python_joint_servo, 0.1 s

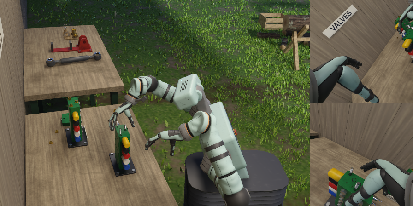R joints 129 48 -57 95 112 -92 102, 575 63 218, -11 41 -90, 96 27 0, 81, tips 12 -11 103, 19 86 105, 5 89 105. L joints 134 121 -43 119 141 -114 73, 421 363 320, 33 0 -94, -94 0 -33, 81, tips 13 11 103, 20 -88 105, 5 -90 105. Torso joints 41. Base. Camera 505 1437 1157, -5 -86 -51, -100 3 4
right.servo_j([2.248, 0.832, -0.990, 1.661, 1.954, -1.599, 1.772])
right.gripper.move(0.081)
right.move_thumb(0.012, -0.011, 0.103)
right.move_index(0.019, 0.086, 0.105)
right.move_middle(0.005, 0.089, 0.105)
left.servo_j([2.340, 2.116, -0.746, 2.078, 2.469, -1.982, 1.280])
left.gripper.move(0.081)
left.move_thumb(0.013, 0.011, 0.103)
left.move_index(0.020, -0.088, 0.105)
left.move_middle(0.005, -0.090, 0.105)
torso.move(0.041)
base.move(0.000, 0.000, 0.000)

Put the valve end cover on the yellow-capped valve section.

right.servo_j([2.300, 0.829, -0.981, 1.597, 2.016, -1.639, 1.748])
right.move_thumb(0.013, -0.011, 0.103)
right.move_index(0.020, 0.090, 0.104)
right.move_middle(0.005, 0.090, 0.105)
left.move_index(0.020, -0.089, 0.104)
